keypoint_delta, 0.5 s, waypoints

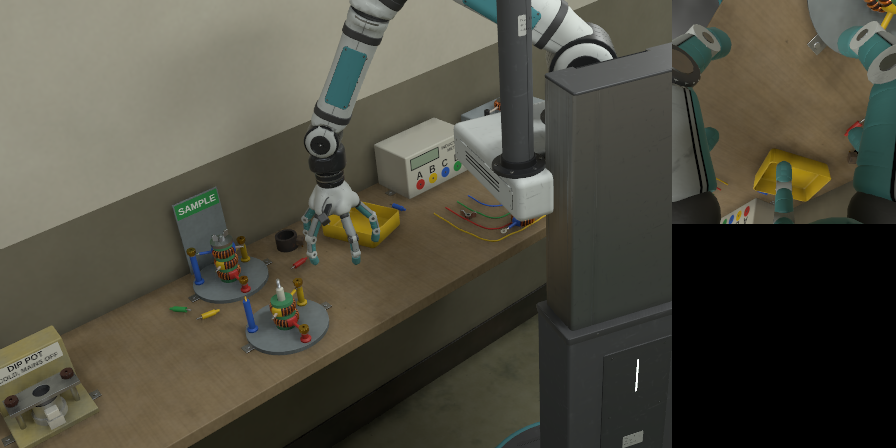R -119 924 1467, 0 100 0, -43 0 90, 132, tips 0 -74 147, 71 -23 147, 44 60 147, -44 61 147, -71 -23 147. Base. Camera 1078, -7 51 86, 99 14 0

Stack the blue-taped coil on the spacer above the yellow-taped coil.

R631514572476501527525501475t500512500i479506500m487483500r513483500l520507500 B500500500
